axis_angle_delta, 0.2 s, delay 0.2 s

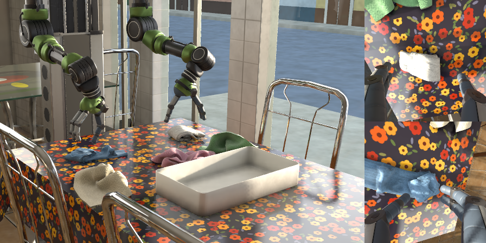R 413 -184 854, 7 -28 -96, 23 -93 29, 60, tips 0 -39 146, 12 38 147, -12 38 147. L 405 235 868, 1 0 -100, -24 -97 -1, 126, tips 0 75 146, 12 -74 147, -12 -74 147. Base. Camera 2038 -905 1391, -79 55 -26, 56 83 2

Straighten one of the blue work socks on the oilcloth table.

right position: 0.3 0.9 0.9; rotation: 0.74 0.18 -0.65 6.2; gripper: 6.0; thumb: 0.0 0.0 0.0; index: 0.0 0.0 0.0
left position: 0.0 0.0 0.0; thumb: 0.0 0.0 0.0; index: 0.0 0.0 0.0; middle: 0.0 0.0 0.0
base: 0.0 0.0 0.0
